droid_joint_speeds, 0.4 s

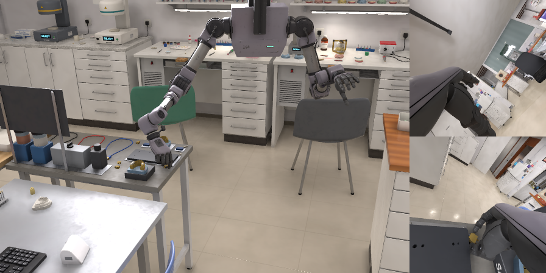R joints 15 32 64 66 -64 -67, 487 -461 11, 1 1 -100, 73 68 1, 13, tips 16 27 124, 22 66 126, 5 43 74, -11 40 66, -27 38 59. L joints 0 18 125 0 -35 0, 559 337 376, 80 19 -57, -60 25 -76, 96, tips 15 12 123, 26 -105 124, 5 -106 125, -16 -106 122, -40 -102 103. Torso joints 719. Base. Camera 2286 -148 958, -91 -6 -40, -5 100 -3

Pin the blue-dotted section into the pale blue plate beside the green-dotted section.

[0.01, 0.00, 0.00, -0.01, -0.01, 0.01, 0.97, 0.000, 0.016, -0.001, -0.003, -0.024, -0.002, 0.000, 0.000, 0.000, 0.000, 0.000, 0.000, 0.000, 0.000, 0.000, 0.00, 0.00, 0.00, 0.00, 0.00, 0.00, 0.00, 0.000, 0.000, 0.000, 0.000, 0.000, 0.000, 0.000, 0.000, 0.000, 0.000, 0.000, 0.000, 0.000, 0.000, 0.000, 0.000, 0.000, 0.000, 0.000]
